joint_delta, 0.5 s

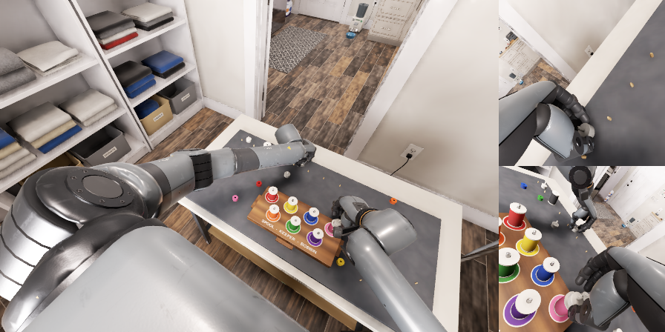R joints 15 35 -52 116 12 -64 36, 479 -41 113, 0 0 -100, 88 48 0, 32, tips 16 22 123, 26 71 124, 6 71 125, -13 40 63. L joints 39 28 -51 60 39 -37 17, 693 161 30, 1 1 -100, -93 36 -1, 19, tips 16 -27 123, 25 -62 125, 6 -61 125, -13 -41 67. Torso joints 776. Camera 112 41 723, 50 34 -80, 55 -83 0

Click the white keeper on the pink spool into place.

R501509509506513498494489t500505500i500495500m500494500r500501504 L500500500499500500500483t501488498i499507499m500501499r500500495
